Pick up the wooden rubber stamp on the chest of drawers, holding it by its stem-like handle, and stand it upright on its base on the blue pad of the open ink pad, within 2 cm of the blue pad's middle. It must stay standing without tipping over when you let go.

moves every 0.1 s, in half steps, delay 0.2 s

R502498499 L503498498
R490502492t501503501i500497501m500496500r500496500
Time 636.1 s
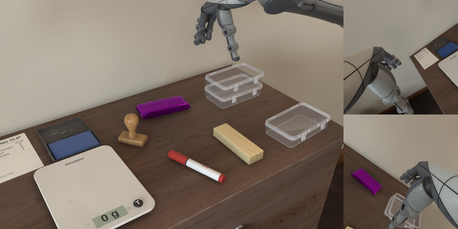C534 R525584448500600500446500584104t509490633i525612635m507613635r489613631e621569435 L419562344500600500554499416103t509510633i525388635m506387635r489387631e424563250

R472508480t501507501i500493501m500493500r500493500
R452514467t502510500i500490500m500490500r500490500
R436516458t502510500i500490499m500490500r500490500
R428518452t501509500i500491499m500490500r500490500
R425520449t501509500i500491500m500490500r500490500
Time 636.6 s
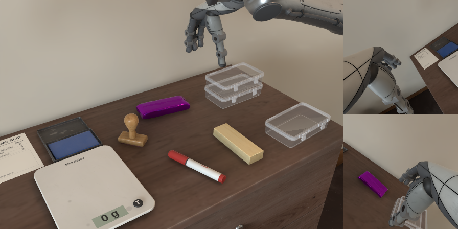C534 R519586444500600500446500584091t510498634i525604636m506605635r489606631e615570435 L419562343500600500554499416103t509510633i525388635m506387635r489387631e424563250

R423522448t502510500i500491500m500489500r500490500
R423520448t502510500m500494500r500495500
R423522448t501503500i500495500m500495500r500495500e417506480
R421522449t501503500i500496500m500496500r500496500e417504476
R428526452t500503500m500498500e423508474
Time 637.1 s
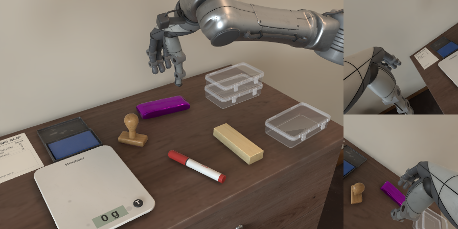C534 R495593429501600500446501584059t513514634i525589635m506589635r489590631e592573433 L419562343500600499554499416103t509510633i525388635m506387635r489387631e424563250

R435528456t501512499i500493500m500496500e435512474
R455530468t500501500i500499500m500499500e452518479
R475530480i500501500e475518488
R489522491m500501500
R498508497
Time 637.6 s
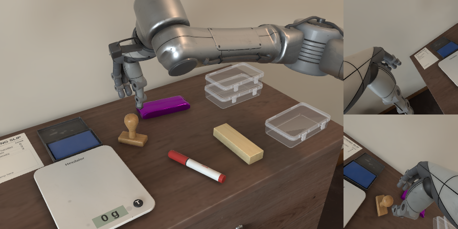C534 R478601418501600500446500584048t514520634i525584635m506585635r489586631e573575426 L419562343500600500554499416103t509510633i525388635m506387635r489387631e424562250

Rt500499500
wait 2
L503498501
hold
R506496498
hold
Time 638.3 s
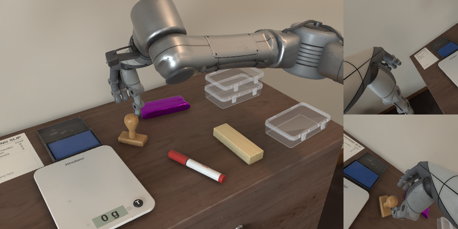C534 R477603418500600500446500584053t513516634i525585635m506585635r489586631e572576425 L419562343500600500554499416103t509510633i525388635m506387635r489387631e424563250

R504498499
hold
hold
R502514499t500502500i500498500m500498500r500498500
R504530499t501505500i500495500m500495500r500495500
R504538499m500495500r500495500
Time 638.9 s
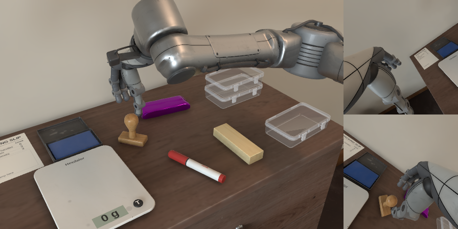C534 R477603418500600500446500584053t513516634i525585635m506585635r489586631e573576425 L419562344500600500554499416103t509510633i525388635m506387635r489387631e424563251

R502538499t501504500i500495500m500495500r500495500
R502532499t501504500i500495500m500495500r500495500
R502520499i500495500m500495500r500495500
R504508499t501504500i500495500m500495500r500495500
Rt501504500i500495500m500495500r500495500
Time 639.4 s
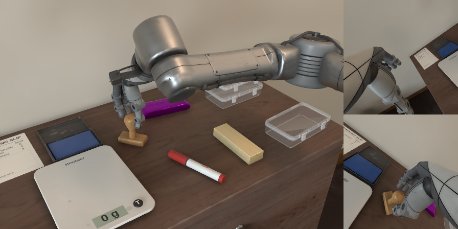C534 R477612417500600500446500584041t514522634i525579635m506579635r489580631e574583425 L419562344500600500554499416103t509510633i525388635m506387635r489387631e424563251

Rt501504500i500495500m500495500r500495500
Rt501504500i500495500m500495500r500495500
R502498499t501504500i500495500m500495500r500495500
Rt500499500i500499500m500495500r500495500
Rt500504499i500498499m500499499r500495500
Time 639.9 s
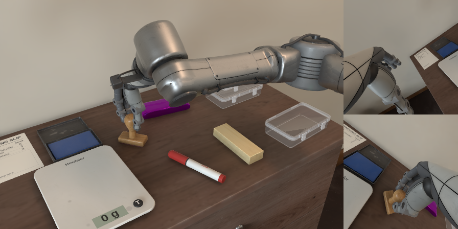C534 R477614418500600500446500584027t515528634i525571635m506570636r489571631e574583425 L419562344500600500554499416103t509510633i525388635m506387635r489387631e424563251

Rt501511497i499495498m500499498
Rt502517496i499492498m500498498
Rt501516496i499492498m500496499
Rt501514497i499491498m500495499r500499500
Rt501514497i499490497m500494498
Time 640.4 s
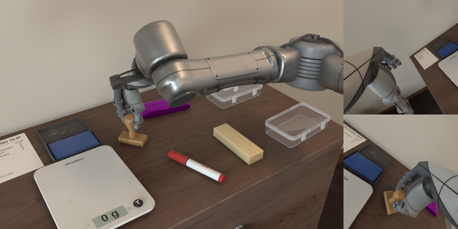C534 R477614418500600500446500584023t515530634i525569635m506569635r489565631e574583425 L419562344500600500554499416103t509510633i525388635m506387635r489387631e424563251

R503496501t501514497
R503488501t501514496
R502478499t501514496
R499468498501490502500t501514496
R492460498501478502500t501514496
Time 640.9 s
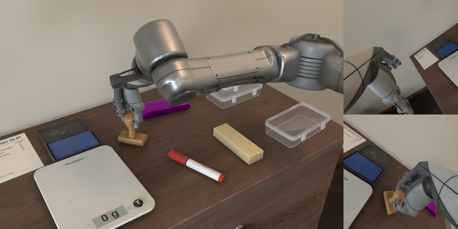C534 R477613418500600500446500584023t515530634i525569635m506569635r489564631e574583425 L419562344500600500554499416103t509510633i525388635m506387635r489387631e424563251

R478456495500468500500t501514496
R463458491498464501500t501514496e485470496
R452470489498464501500t501514496e477474491
R446482488500464500500t501514496
R445492489501462502500t501514496
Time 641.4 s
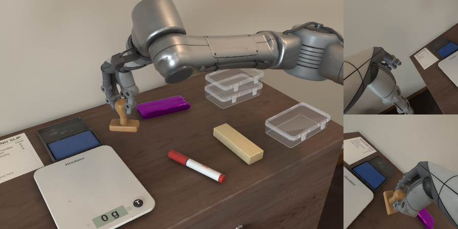C534 R472603417500600500429500570023t515530634i525569635m506569635r489564631e573577425 L419562344500600500554499416103t509510633i525388635m506387635r489387631e424563250

R443496490499462503500t501514496
R442500488499464503500t501514496
R442500488499464503500t501514496
R447504489501466502500t501514496
R456508491501468502500t500514496
